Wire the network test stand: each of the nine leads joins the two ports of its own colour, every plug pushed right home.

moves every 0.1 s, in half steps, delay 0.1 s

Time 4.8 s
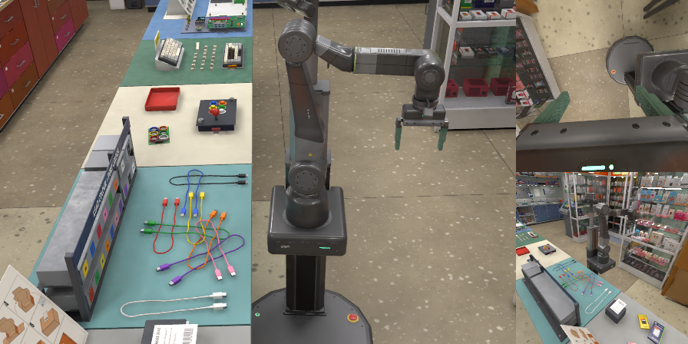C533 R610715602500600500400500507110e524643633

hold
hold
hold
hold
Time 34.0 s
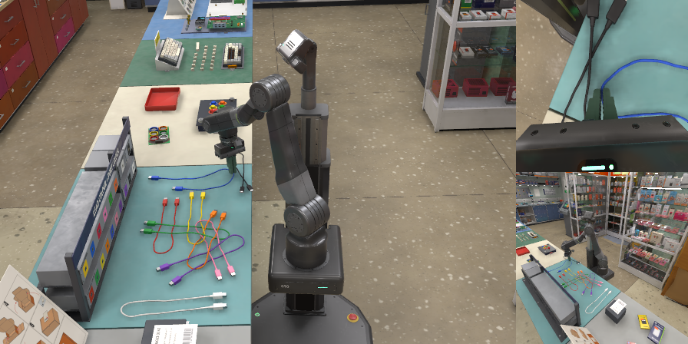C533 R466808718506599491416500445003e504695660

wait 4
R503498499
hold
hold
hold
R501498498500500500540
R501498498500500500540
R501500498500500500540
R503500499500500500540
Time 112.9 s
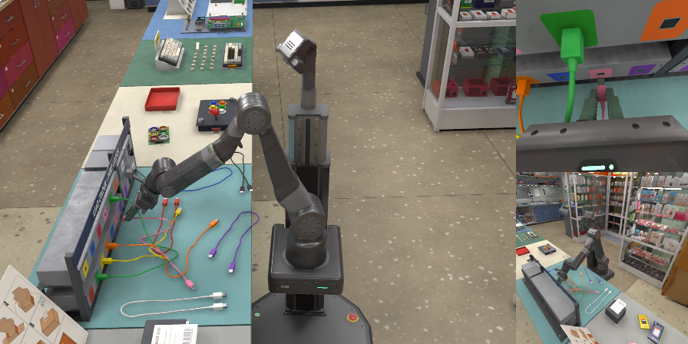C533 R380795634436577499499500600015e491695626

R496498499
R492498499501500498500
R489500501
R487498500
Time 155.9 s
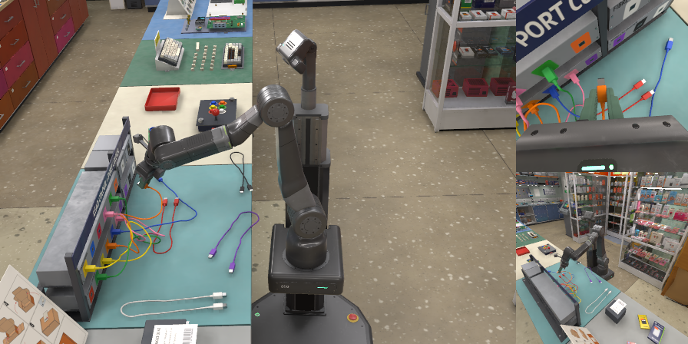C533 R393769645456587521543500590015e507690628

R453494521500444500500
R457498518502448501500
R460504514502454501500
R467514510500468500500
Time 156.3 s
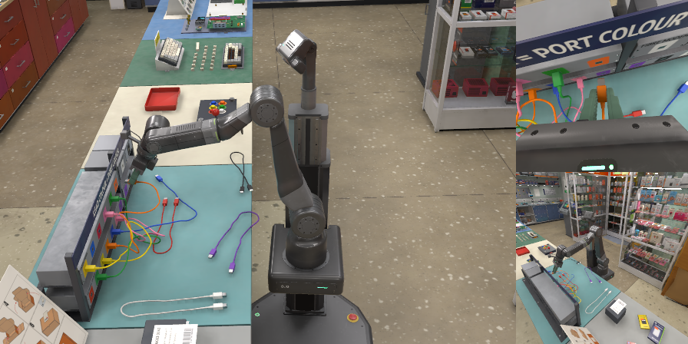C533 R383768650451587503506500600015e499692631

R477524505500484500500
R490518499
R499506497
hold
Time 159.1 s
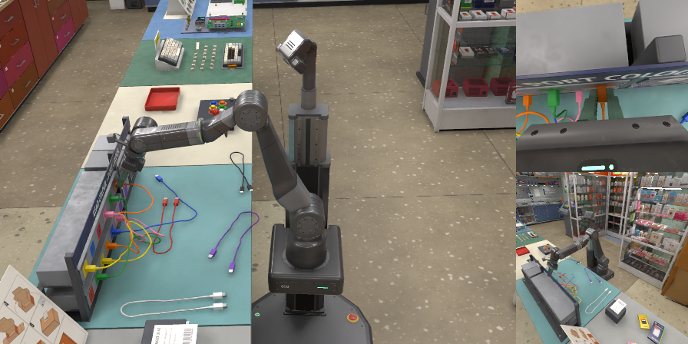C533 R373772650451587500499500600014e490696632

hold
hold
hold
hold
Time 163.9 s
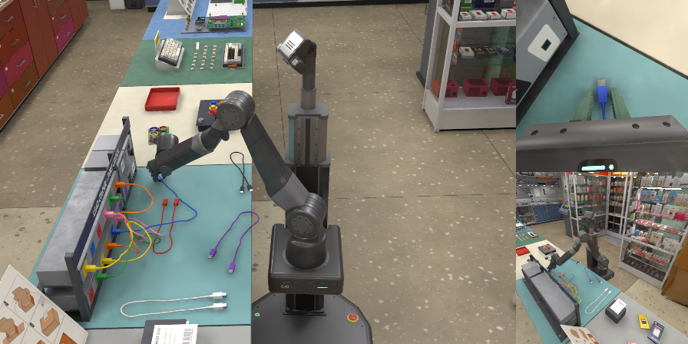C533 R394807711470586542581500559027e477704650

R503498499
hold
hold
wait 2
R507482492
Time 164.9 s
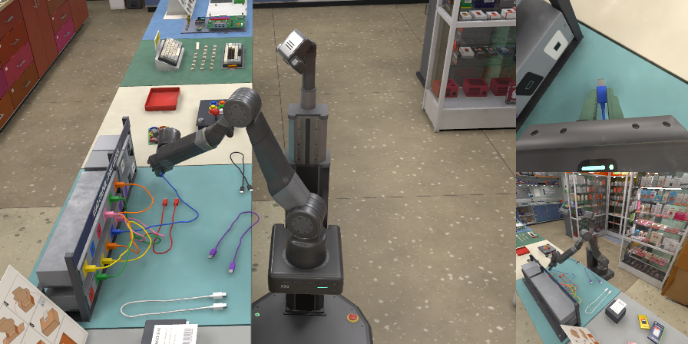C533 R397795707468585540578500563015e486699646

R527400460500484500500
R525404449498484499500
R521414435499482497500
R512432418501482498500
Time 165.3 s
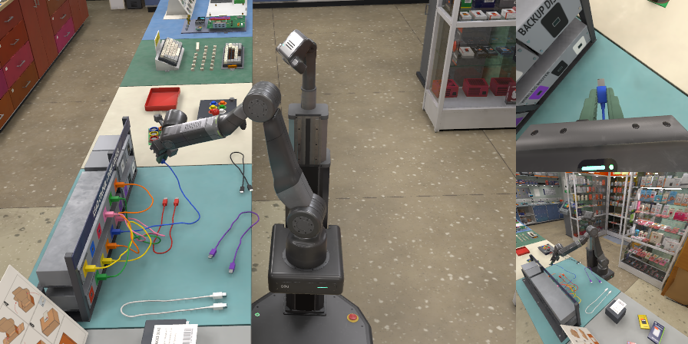C533 R402775697463586536570500572015e501692639

R502450402500482500500
R497468392498484499500
R494480389498484499500
R492484388500482500500
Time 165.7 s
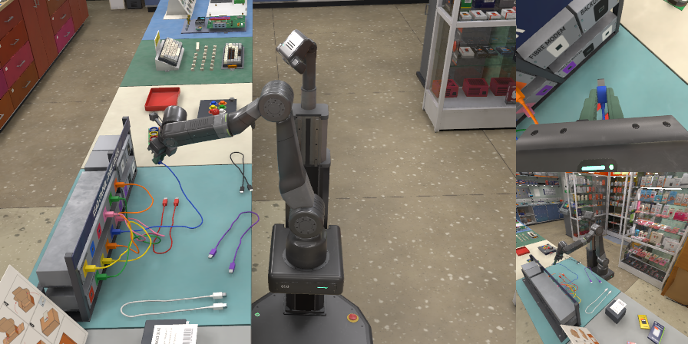C533 R401767675459586531560500580015e510689633

R492484388500482500500
R492486388498482499500
R490486388498482499500
R490486388498482499500
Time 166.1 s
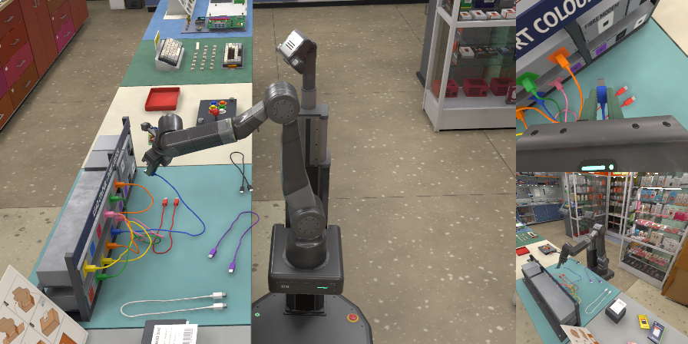C533 R399764651456586525549500587015e513689629

R490484388498482499500
R492484388498482499500
R492486388500482500500
R492486388500482500500
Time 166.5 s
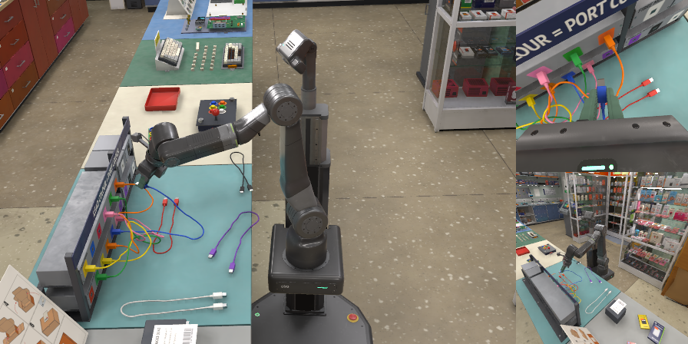C533 R397761627454586519538499593015e513689625

R490484388498482499500
R491484390498484499500
R491486390498484499500
R492486388500482500500
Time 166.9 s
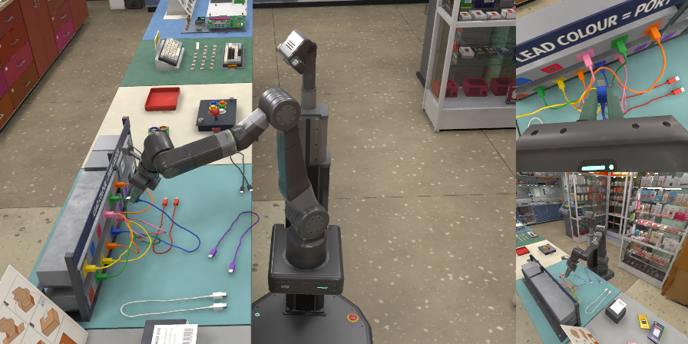C533 R395758604452587513526500596015e510690620

R492484388500482500500
R489486389498482499500
R489490391498482499500
R480506397500482500500
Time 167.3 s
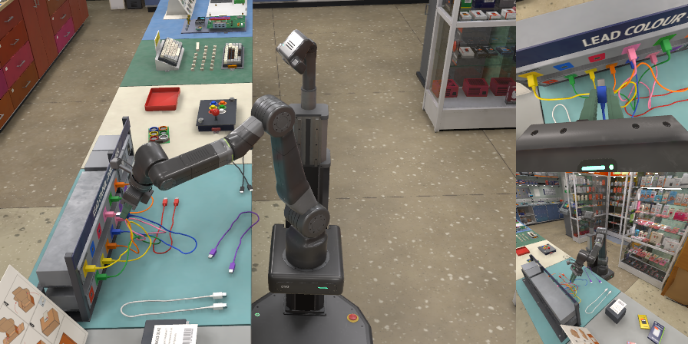C533 R392756580451587507513500599015e504692612

R470526409500482500500
R458552440498482499500
R455568475498484499500
R463562497
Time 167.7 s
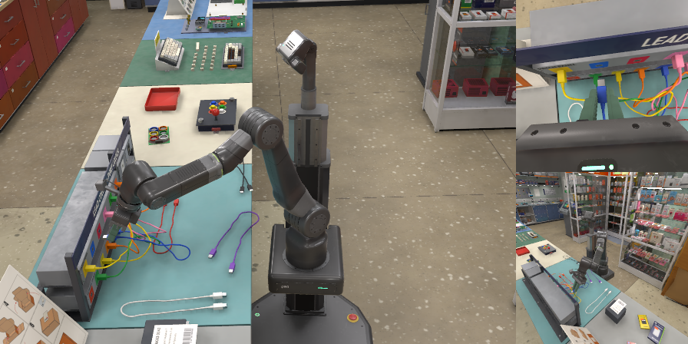C533 R384766566452587501501500600015e494698604

R475544500499496502500
R489520503
R497504503
hold
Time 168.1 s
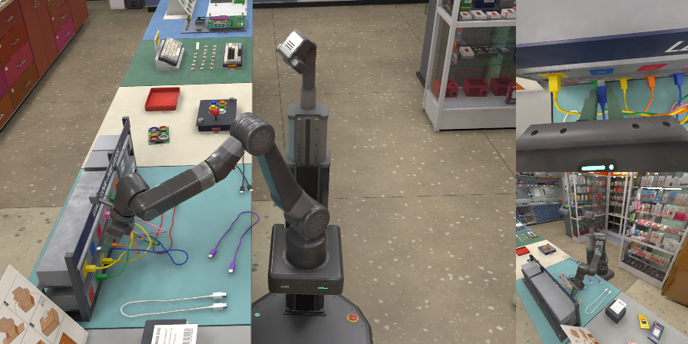C533 R380772566451587500499500600015e491699603

hold
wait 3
R501498503
hold
hold
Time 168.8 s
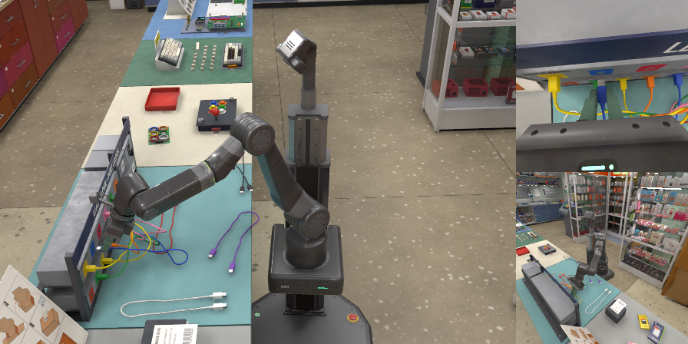C533 R380772567451587500499500600015e491699603

hold
R497498501
R493498502499500502500
R489500501
R489500501
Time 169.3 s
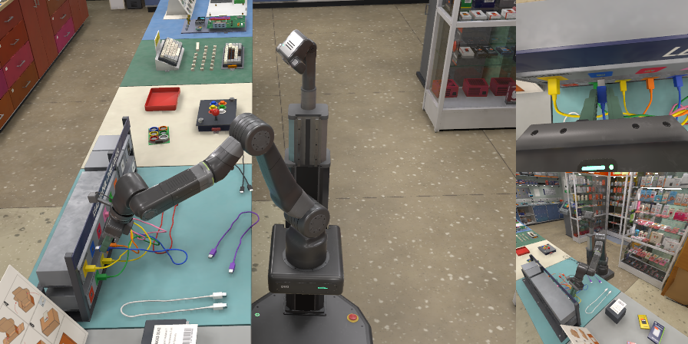C533 R378772567450587499499500600015e490700603

R487500500
R485498500
R481498500499500502500
R477502501501500504500
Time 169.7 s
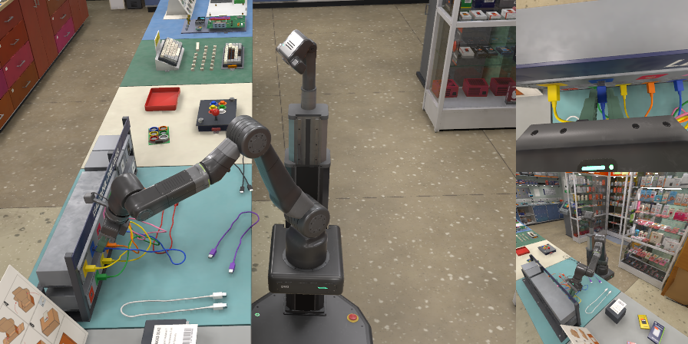C533 R375772567451587500499500600015e487702602

R477506499500500506500
R475508498499500508500
R481504500
R483500501497500501500
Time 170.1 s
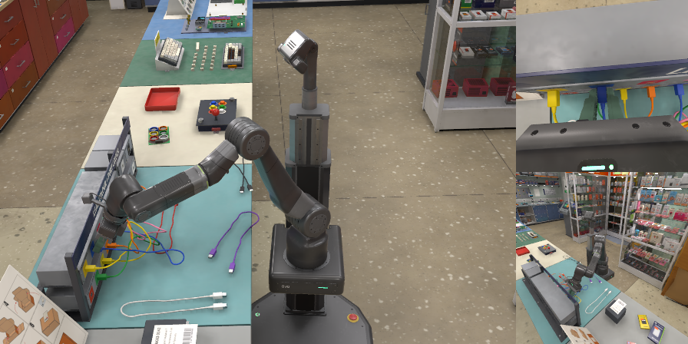C533 R374772567449586500499499600015e486702601

R492498499498500499500
R500498500500500500500
R502498501
R502498501
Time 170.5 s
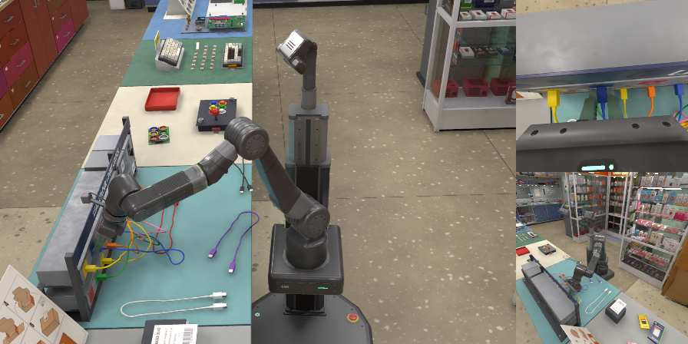C533 R374772567450587500499500600015e486702602

hold
hold
R500498500500500500513
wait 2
R502498501
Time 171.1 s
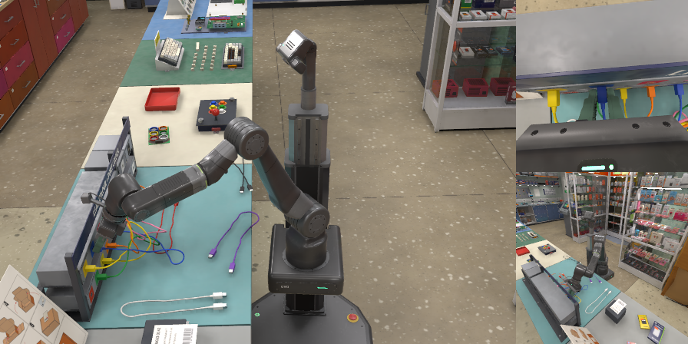C533 R374772567450587500499499600028e486702601

hold
hold
hold
hold
R510484501499500502505
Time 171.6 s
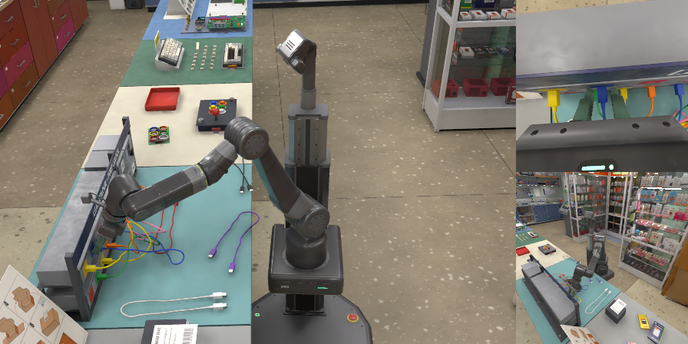C533 R374772567450587500499499600028e487702601

R522466505499502502500
R537450516500512500500
R546448534500522500500
R546466561500530500500
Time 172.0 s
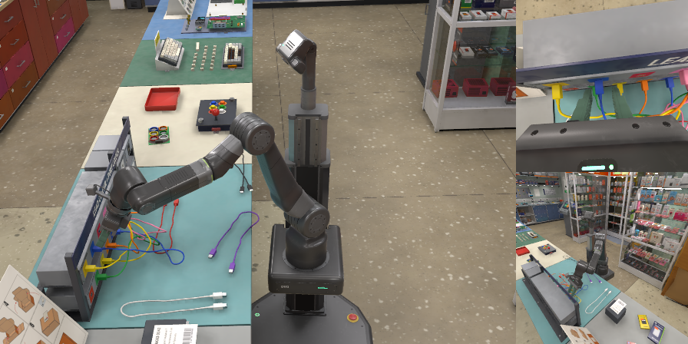C533 R380763570450586504507500600033e493698605

R541486587500536500500
R537504600498538499500
R536510604500538500500
R534512603501538498500
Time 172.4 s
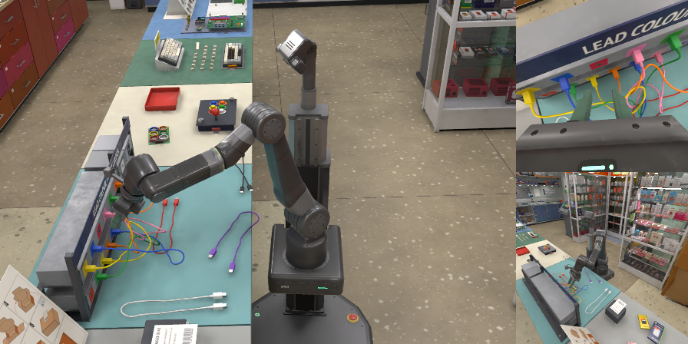C533 R388763590452586516533500594033e500694612

R533512601501538498500
R533512601500538500500
R535512601502538501500
R535510601502536501500
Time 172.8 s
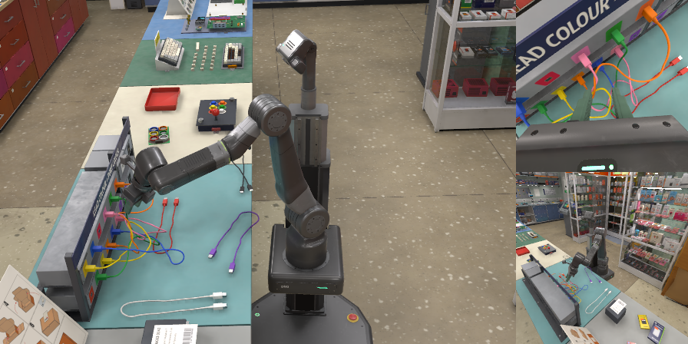C533 R395766611459586529558500582033e504692618

R533512601500536500500
R533512601500538500500
R533512601501538498500
R533512599501538498500
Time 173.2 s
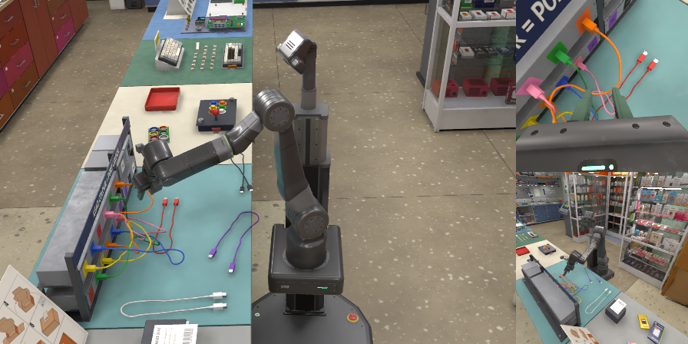C533 R402769633468587539578500563033e507690623

R533516599500538500500
R528524597502538501500
R523538591502538501500
R512556573500536500500
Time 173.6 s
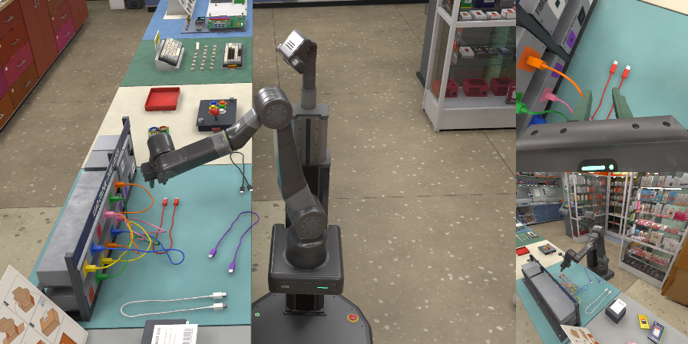C533 R407774654481587546592500539033e504691626

R504566554500532500500
R500560534503522499500
R500544521502514501500
R501522509
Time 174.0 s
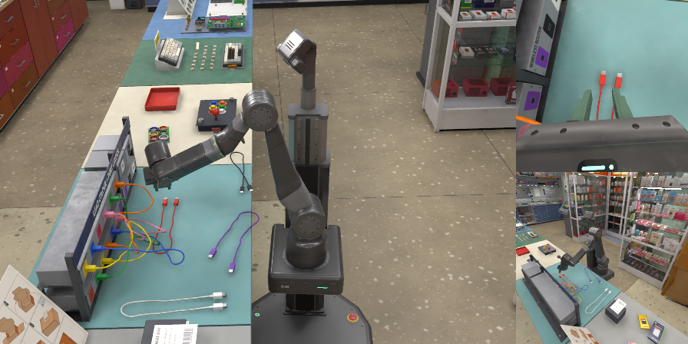C533 R407787662489587549598500522033e495694628

hold
hold
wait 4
R501500498
hold
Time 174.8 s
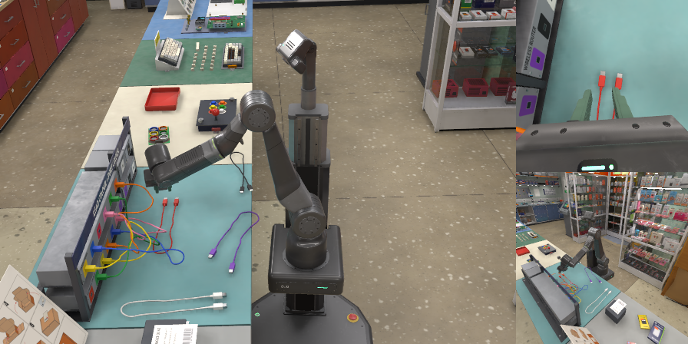C533 R407788663489587549598500521033e494694628

hold
hold
R499506502498504499495
R498516506496510499500
R496528511492516498500
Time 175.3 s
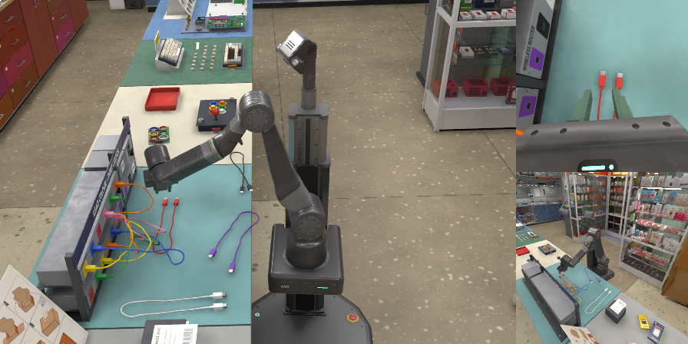C533 R407789663491587548598500518028e492695628

R495536517490520499500
R493544521490520499500
R495548522489518501500
R498546520494512500500
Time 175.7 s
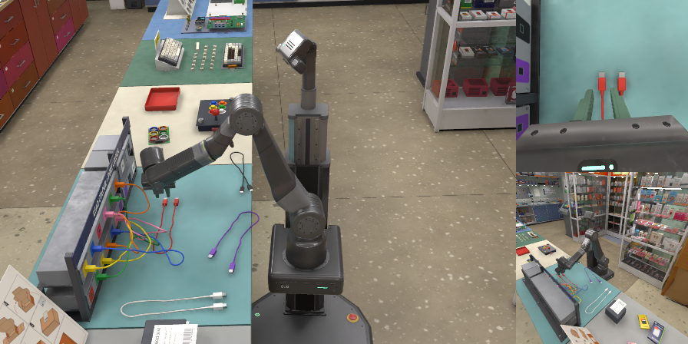C533 R405799667498591542600500504028e484698630

R500540519
R502534513
R503528511
R502516507
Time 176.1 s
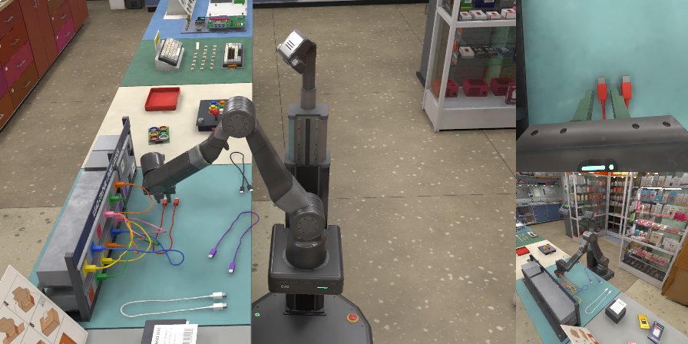C533 R405806671500591541600500502028e480701632

hold
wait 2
R501498498500500500472
hold
hold
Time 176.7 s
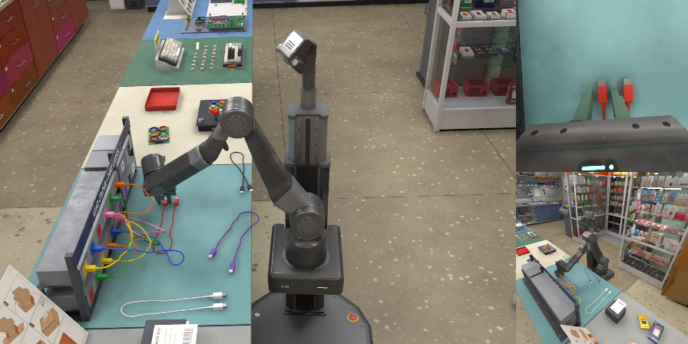C533 R405807671500591541600500502028e479701632

hold
hold
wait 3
R502482492
R502462482500498500500
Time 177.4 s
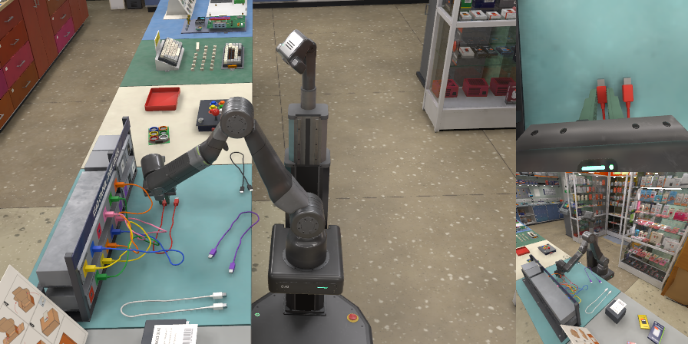C533 R405806671500591541600500502015e480701632

R503438472500486500500
R503424465500476500500
R504412461500468500500
R503408459500462500500
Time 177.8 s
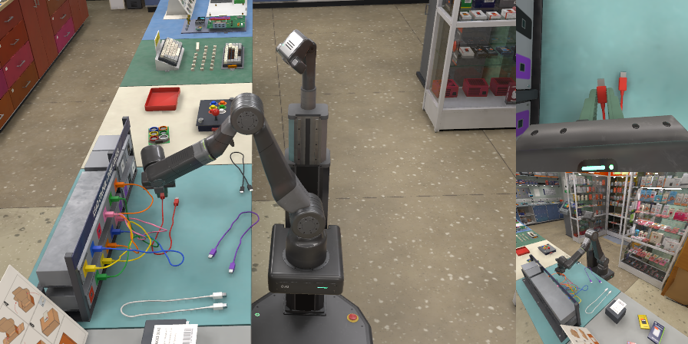C533 R405791664493591541598500517015e490696629

R501408456500460500500
R501408456500462500500
R499412451498462499500
R497420442498462499500
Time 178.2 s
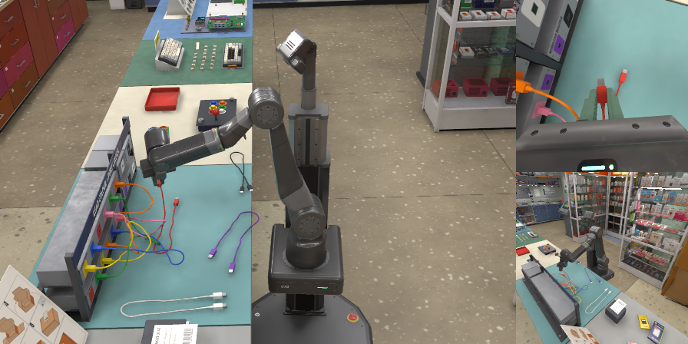C533 R405772655482591537589500545015e504691628

R490436427500460500500
R484452417500460500500
R479472409498462499500
R478484405498462499500
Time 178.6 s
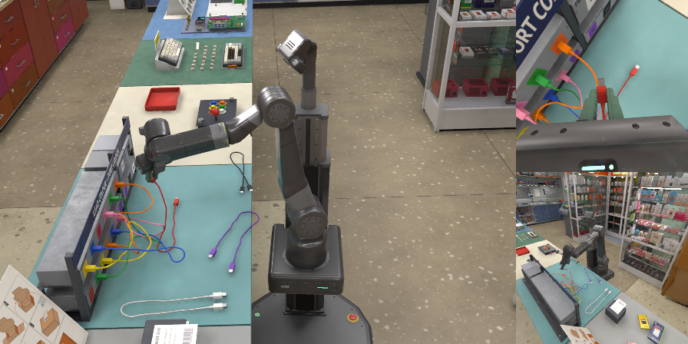C533 R402761638472591530573500569015e508690625

R477492402500462500500
R477494402500462500500
R474494404498460499500
R474494404498460499500
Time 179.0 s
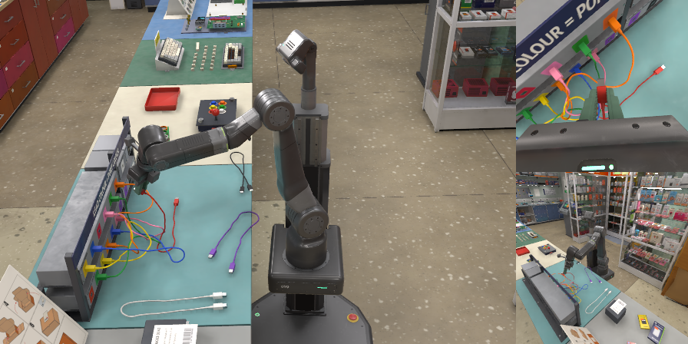C533 R396760617466592521550499586015e506691621

R476494404497462501500
R474496404497462501500
R471502407498460499500
R467516414500460500500
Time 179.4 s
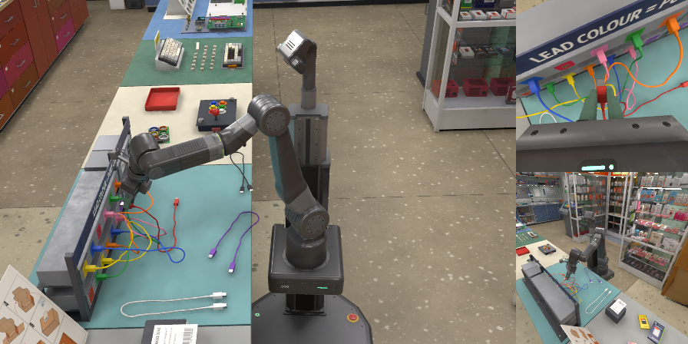C533 R390759597461592510524500597015e501693616

R461536437500462500500
R457552463500466500500
R464554488498478499500
R476542496497490501500
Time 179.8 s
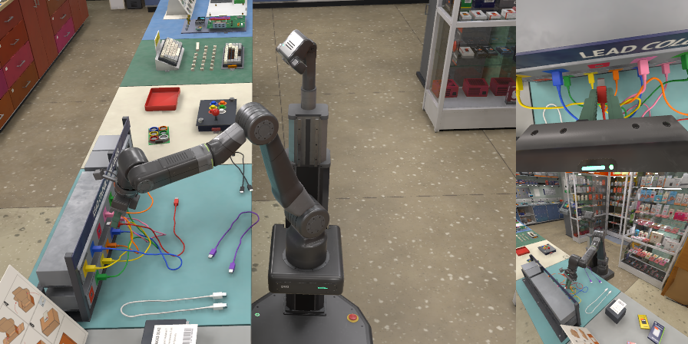C533 R382769587461592500500500600015e492697611

R489520501
R497506501
hold
hold
hold
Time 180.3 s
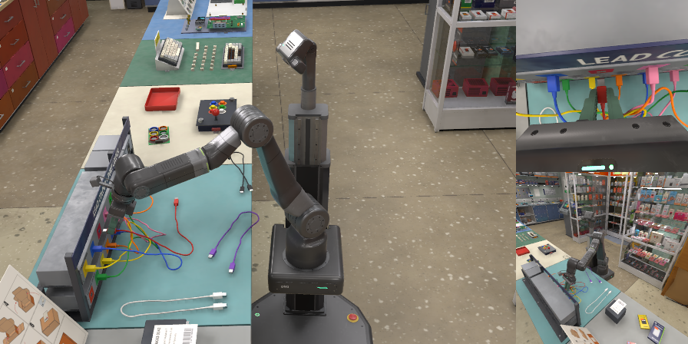C533 R380772587460592499499500600015e490698611

hold
R504498501
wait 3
R496498501
R491498503
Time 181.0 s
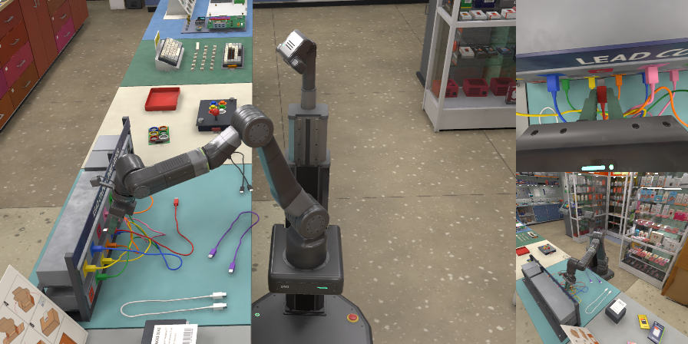C533 R380772587460592499499500600015e490698611

R487500502
R487498500
R487500500
R487498500
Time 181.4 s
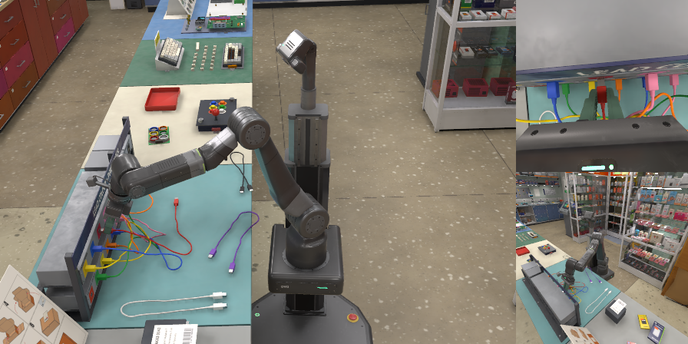C533 R377772588460592499499500600015e487699610

R481498500501500503500
R477500501501500504500
R477504499500500506500
R480508498499500508500
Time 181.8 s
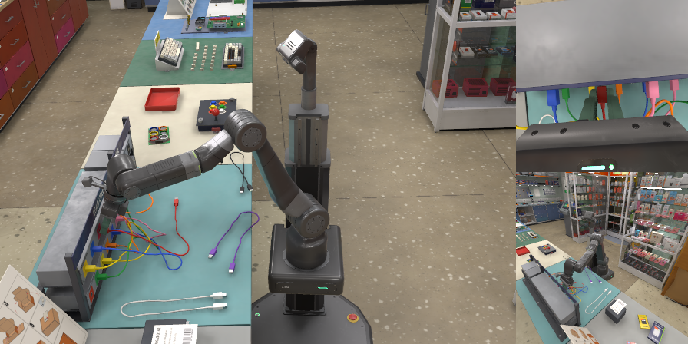C533 R374772588460592500499500600015e485701610

R482504498
R483500501499500502500
R492498499500500500500
R500498500500500500500
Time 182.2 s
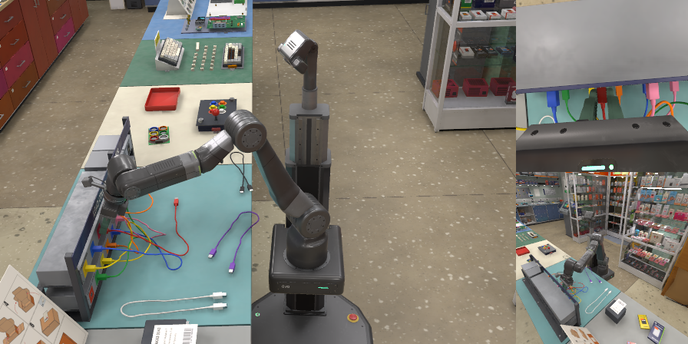C533 R374772588460592500499500600015e485701610

R503498499
R502498501
hold
hold
R500498500499500502513
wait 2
